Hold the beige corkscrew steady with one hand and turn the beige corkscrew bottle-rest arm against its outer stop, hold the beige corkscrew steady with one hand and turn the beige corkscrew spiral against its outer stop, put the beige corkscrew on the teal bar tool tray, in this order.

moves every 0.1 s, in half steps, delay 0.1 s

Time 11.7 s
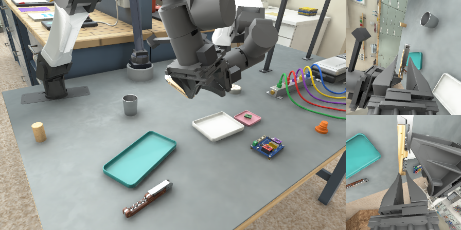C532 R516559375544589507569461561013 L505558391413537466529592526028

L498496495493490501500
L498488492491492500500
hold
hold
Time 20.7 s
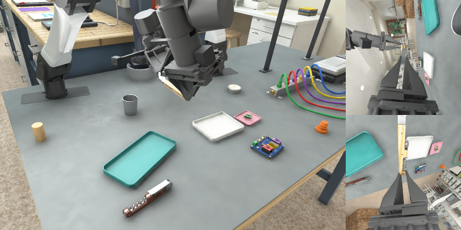C532 R514560374543590506568463564013 L495560401537510408524595520011

R512494504512526499500
R510494503511530501500
R509496500512534504500
R507496499512534504500
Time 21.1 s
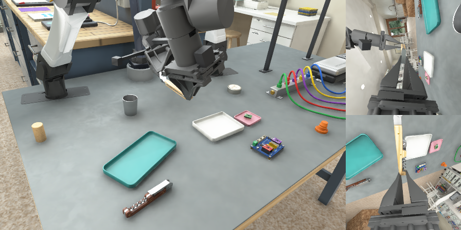C532 R515559375543590506571462559014 L496560401539510408525595520011

R507496499510530503507
hold
hold
hold
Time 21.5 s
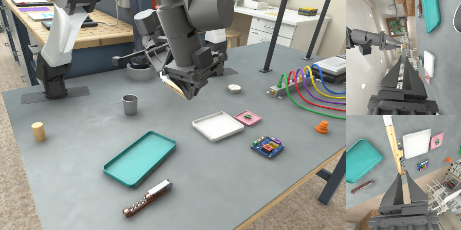C532 R515559374542591504578461549014 L496560401539509409525595520011

hold
hold
R504496502503506499490
hold
